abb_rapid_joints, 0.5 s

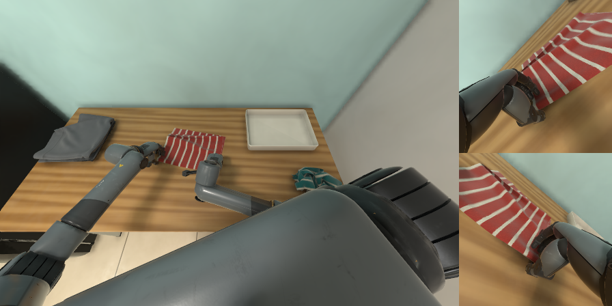R joints -1 13 -49 103 -29 -84 80, 444 -77 826, 1 0 -100, 88 -48 1, 36, tips 17 21 123, 26 73 125, 6 73 124, -15 74 121. L joints 25 39 -46 88 42 -43 7, 605 157 823, 1 -1 -100, -82 57 -1, 36, tips 17 -21 124, 26 -73 125, 6 -73 124, -15 -74 121. Torso joints 746. Base. Head -22 58. Camera 114 -26 1486, 49 -20 -85, -38 -93 0
T_ROB_R: MoveAbsJ [-1.3,13.3,-49.2,102.5,-29.2,-84.2,80.2], vmax, fine, tool0;
T_ROB_R: g_MoveTo 35.7;
T_ROB_R: Set_thumb [16.9,20.9,123.3];
T_ROB_R: Set_index [25.9,72.9,124.8];
T_ROB_R: Set_middle [5.6,73.2,124.4];
T_ROB_R: Set_ring [-15.0,73.6,121.1];
T_ROB_L: MoveAbsJ [25.5,39.3,-45.6,87.8,42.1,-42.9,6.6], vmax, fine, tool0;
T_ROB_L: g_MoveTo 35.6;
T_ROB_L: Set_thumb [16.8,-20.9,123.6];
T_ROB_L: Set_index [25.9,-73.2,124.6];
T_ROB_L: Set_middle [5.6,-72.8,124.4];
T_ROB_L: Set_ring [-15.0,-73.7,121.3];
Set_torso [746.2];
Set_base [0.0,0.0,0.0];
Set_head [-22.1,58.0];

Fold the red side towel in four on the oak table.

T_ROB_R: MoveAbsJ [-1.4,13.4,-49.3,102.1,-29.3,-83.6,80.6], vmax, fine, tool0;
T_ROB_R: g_MoveTo 27.8;
T_ROB_R: Set_thumb [16.9,24.9,123.3];
T_ROB_R: Set_index [24.9,67.9,124.8];
T_ROB_R: Set_middle [5.6,68.3,124.4];
T_ROB_R: Set_ring [-15.0,68.6,121.1];
T_ROB_L: MoveAbsJ [25.4,39.1,-45.7,87.2,41.9,-42.4,6.4], vmax, fine, tool0;
T_ROB_L: g_MoveTo 26.0;
T_ROB_L: Set_thumb [16.8,-26.9,123.6];
T_ROB_L: Set_index [25.9,-68.2,124.6];
T_ROB_L: Set_middle [5.6,-67.8,124.4];
T_ROB_L: Set_ring [-14.0,-67.7,121.3];
Set_head [-22.0,57.9];
